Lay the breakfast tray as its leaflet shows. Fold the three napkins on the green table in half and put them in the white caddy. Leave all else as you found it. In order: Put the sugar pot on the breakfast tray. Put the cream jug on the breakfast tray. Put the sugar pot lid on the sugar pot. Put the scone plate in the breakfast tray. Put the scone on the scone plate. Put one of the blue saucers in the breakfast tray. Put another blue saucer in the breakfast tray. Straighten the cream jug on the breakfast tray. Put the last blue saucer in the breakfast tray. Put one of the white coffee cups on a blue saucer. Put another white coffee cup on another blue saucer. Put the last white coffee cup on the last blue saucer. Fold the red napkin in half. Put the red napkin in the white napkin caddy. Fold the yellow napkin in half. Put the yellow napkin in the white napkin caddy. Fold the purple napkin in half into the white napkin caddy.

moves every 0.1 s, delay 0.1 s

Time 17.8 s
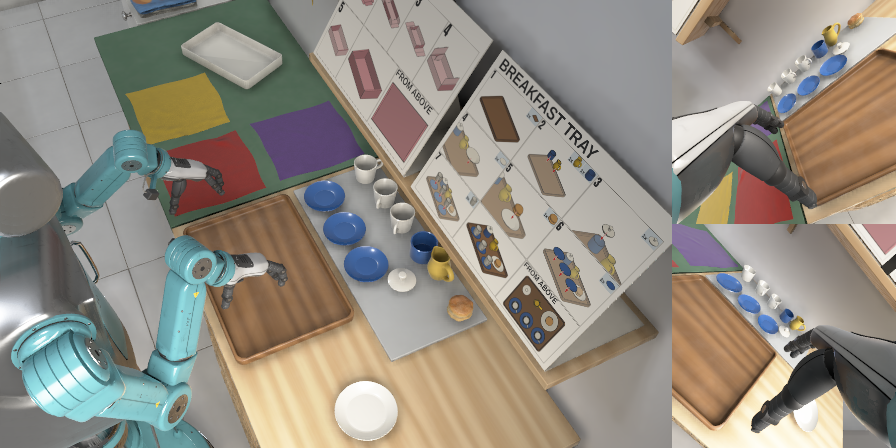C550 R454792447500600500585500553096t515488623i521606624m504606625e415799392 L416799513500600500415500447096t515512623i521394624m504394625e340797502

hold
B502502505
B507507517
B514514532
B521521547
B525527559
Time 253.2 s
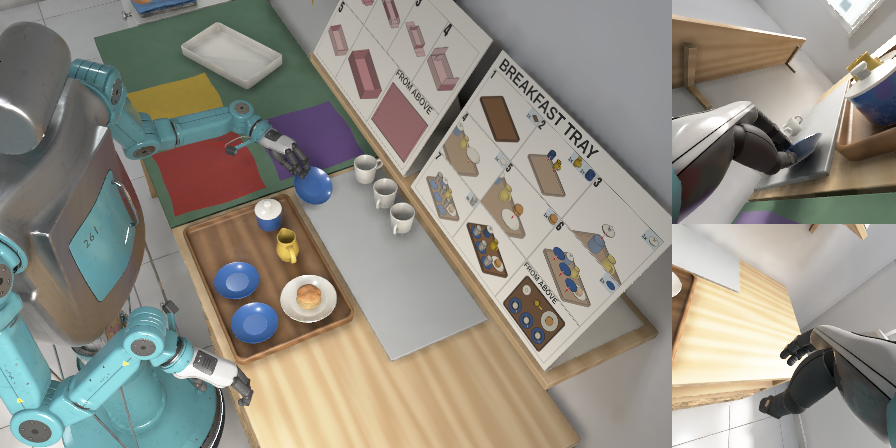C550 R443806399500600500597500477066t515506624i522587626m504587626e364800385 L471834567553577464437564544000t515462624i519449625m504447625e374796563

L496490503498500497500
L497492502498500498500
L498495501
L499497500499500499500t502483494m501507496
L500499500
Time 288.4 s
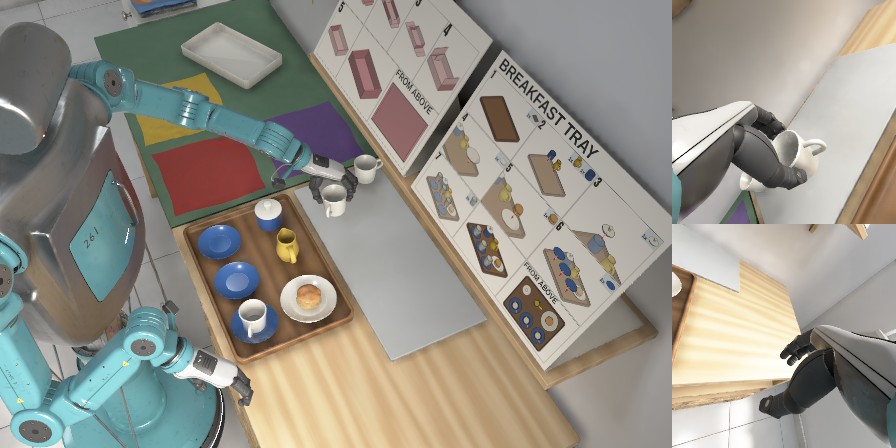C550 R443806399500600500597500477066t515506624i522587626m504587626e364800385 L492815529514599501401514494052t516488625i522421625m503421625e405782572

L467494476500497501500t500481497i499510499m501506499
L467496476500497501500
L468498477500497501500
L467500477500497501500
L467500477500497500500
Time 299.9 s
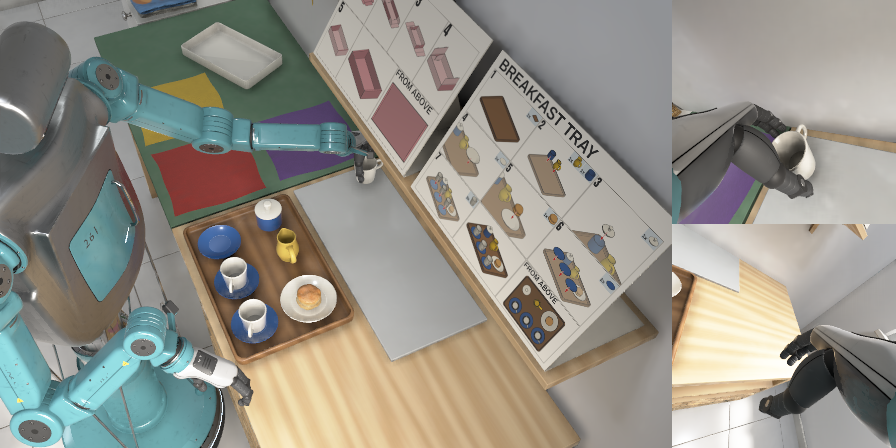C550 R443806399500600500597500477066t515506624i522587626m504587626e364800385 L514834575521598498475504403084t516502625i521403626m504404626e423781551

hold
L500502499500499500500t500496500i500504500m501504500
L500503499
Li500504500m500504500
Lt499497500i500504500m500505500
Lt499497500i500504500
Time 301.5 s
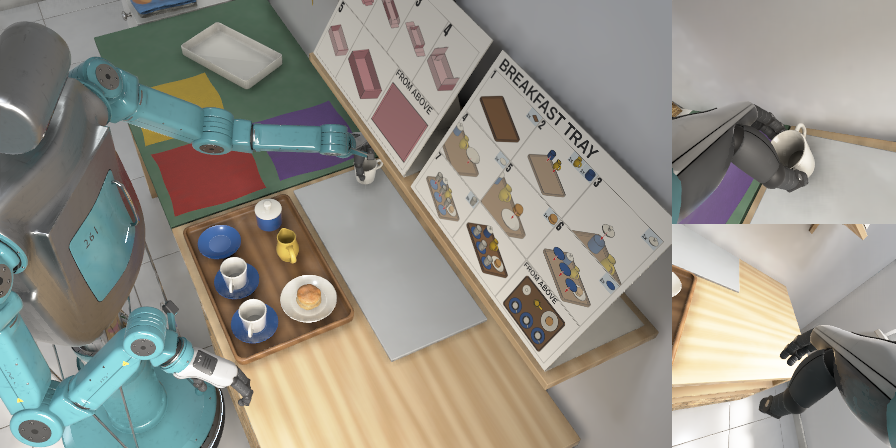C550 R443806399500600500597500477066t515506624i522587626m504587626e364800385 L514835575521598499475504403055t515491625i521420626m504422626e424781550

Lt500497500i500502500m500503499
Lt500490499i500505499m500506498
Lt501482498i500509498m500507498
Lt501481498i500510498
Lt501481498i499511499m500508499
hold
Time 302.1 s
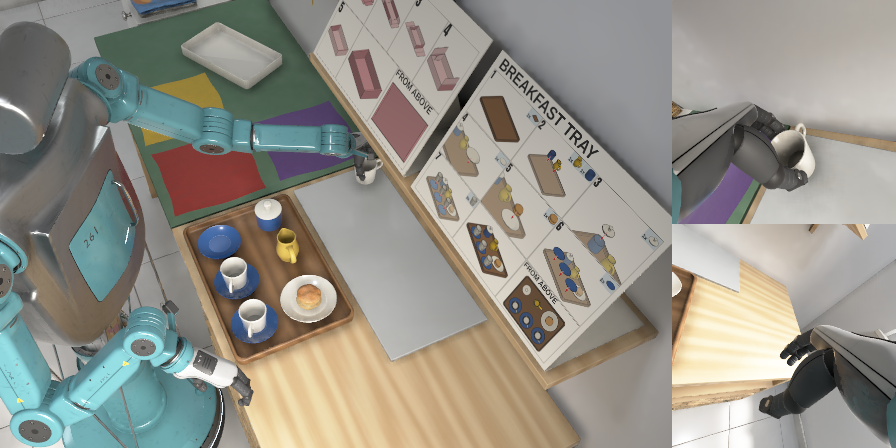C550 R443806399500600500597500477066t515506624i522587626m504587626e364800385 L514835575521598499475504403051t516490624i521423625m504424625e424781550

hold
L500499500i500511498
L500497500
L499495500
L498493499499501500500
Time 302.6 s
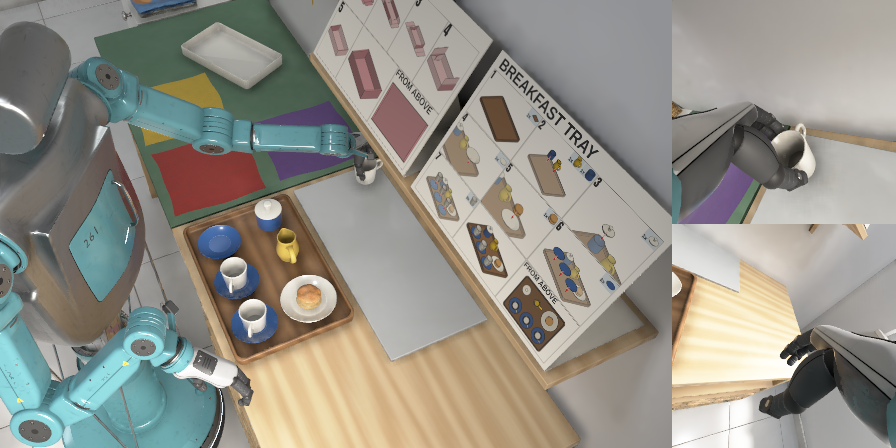C550 R443806399500600500597500477066t515506624i522587626m504587626e364800385 L514835575521598499475504403051t516490624i521423626m504424626e424781550

L496492498499502500500
L492490496500505500500
L486488493500508500500
L481487490500512501500e474511520
L477486488500515501500
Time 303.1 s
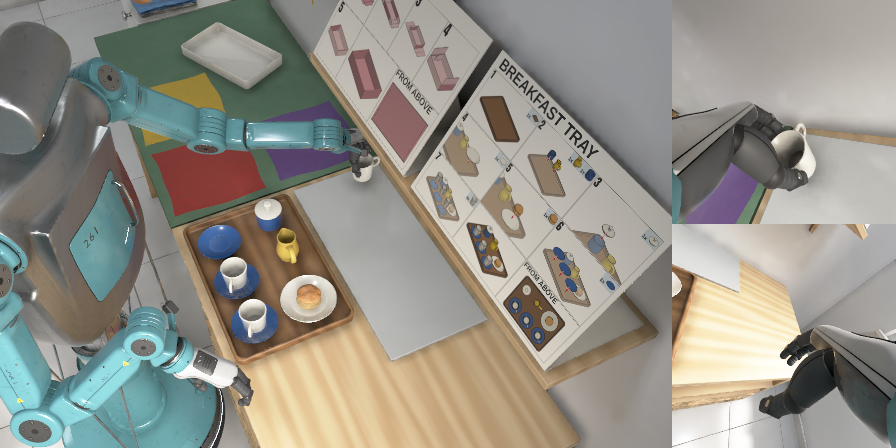C550 R443806399500600500597500477066t515506624i522587626m504587626e364800385 L510830573521598497469503405051t516490625i521423625m504424626e418784554

L475486486500517500500
L474485486500518500500
L474486485499518500500
L474487485499518501500
L474488485500518501500t499481498m501507498
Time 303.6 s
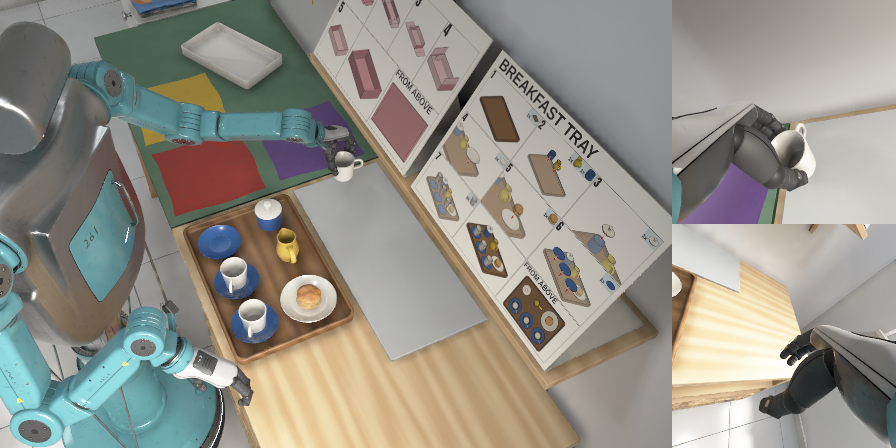C550 R443806399500600500597500477066t515506624i522587626m504587626e364800385 L497822566519598491443504418051t516490625i521423625m504424626e402788565

L474488485500519500500
L474489484499519500500
L474489484499519500500
L474489485500519500500e478487522
L474489485500519500500t502481498
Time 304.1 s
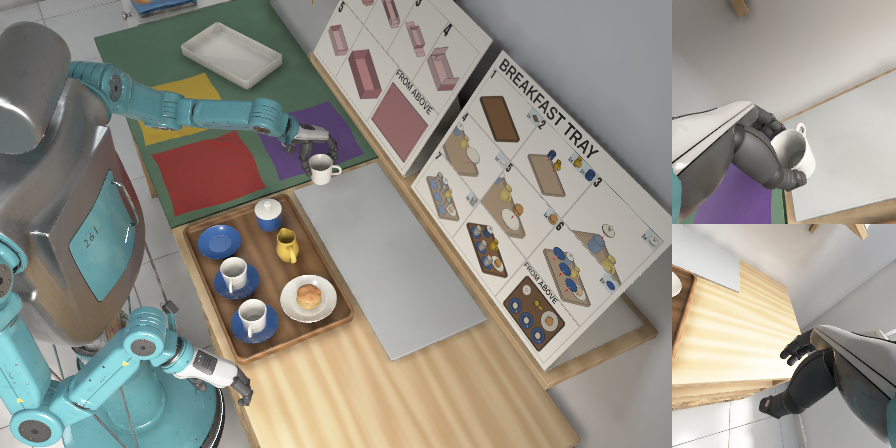C550 R443806399500600500597500477066t515506624i522587626m504587626e364800385 L484816558515598485419504441050t514489624i521423625m504425625e389786575

L474491484500519501500
L475493484499519501500
L475496485499518500500
L475498485499518500500
L475499485500519500500
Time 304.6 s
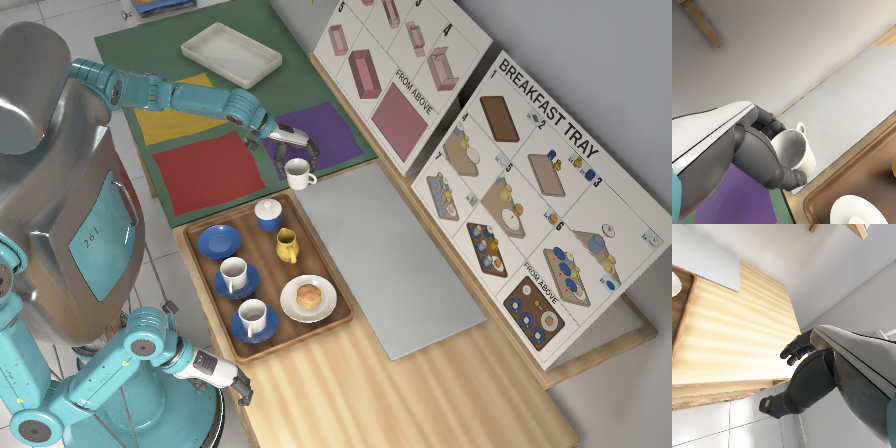C550 R443806399500600500597500477066t515506624i522587626m504587626e364800385 L470812549509598481404504471050t514489624i521423625m504425625e378779585

L476499485500519500500t503481498
L476499485500519500500
L476499484500519501500
L475499484500518501500
L475499484499518500500
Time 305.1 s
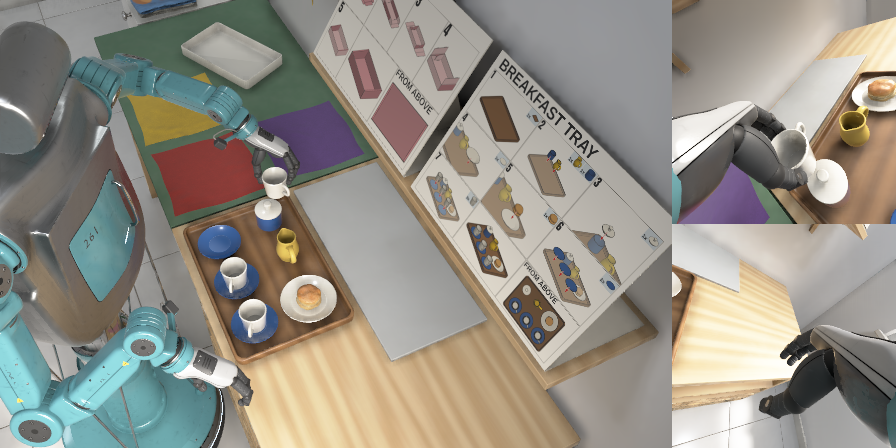C550 R443806399500600500597500477066t515506624i522587626m504587626e364800385 L457812541502598479400504505050t515490625i521423625m504425625e370771591

L475500485499518500500
L476501485500518500500
L476502485500517500500
L477505485500516501500
L478507485500514501500
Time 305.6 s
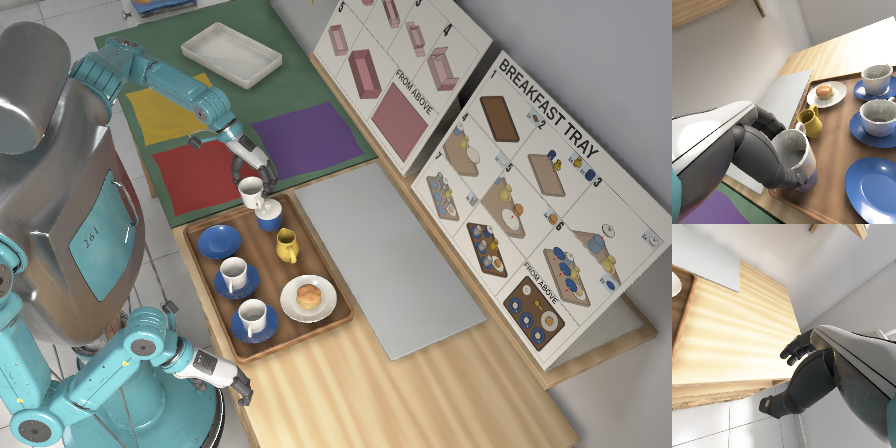C550 R443806399500600500597500477066t515506624i522587626m504587626e364800385 L444812533496598479407504536050t516490625i521423625m504425625e365763595

L478510486500513500500
L478511486499512500500
L478512486499511500500
L480512486500511500500
L481513487500510500500
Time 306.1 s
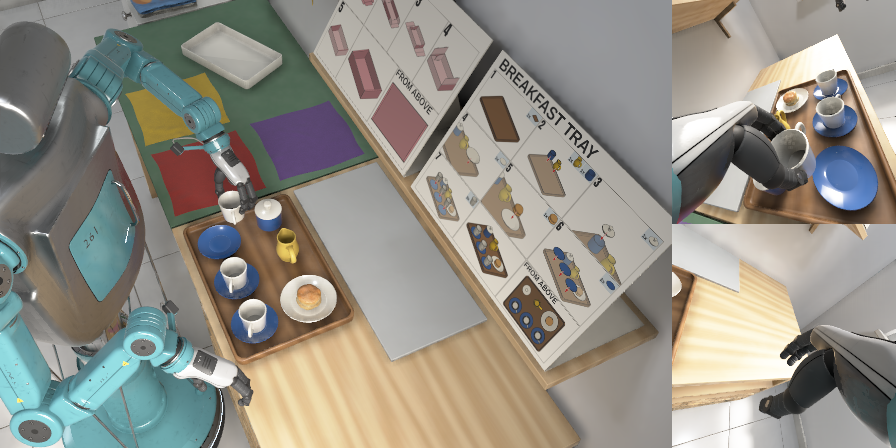C550 R443806399500600500597500477066t515506624i522587626m504587626e364800385 L434817526492598480417504555050t516490625i521423625m504425625e364760597

L483513489500508500500
L485513491500506501500
L489513493500504501500
L493514495
L495514496
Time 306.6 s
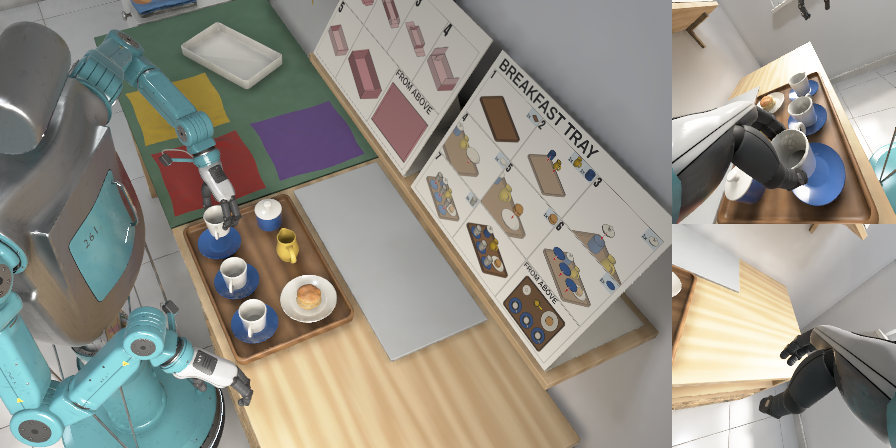C550 R443806399500600500597500477066t515506624i522587626m504587626e364800385 L424824520488598482426503567050t516490625i521423625m504425625e364761596

L496513497
L497511498
L499509499
L500507500
hold
